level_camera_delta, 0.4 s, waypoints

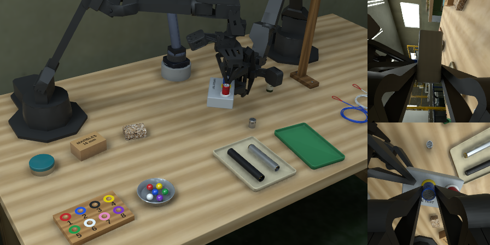R 141 660 1206, -1 100 2, 15 2 -99, 19. L 156 698 1241, -50 2 -87, 0 100 3, 32. Camera 1597, 2 55 83, 100 -4 0

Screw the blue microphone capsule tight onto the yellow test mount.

R500500500500500500515 L499500501500500500496
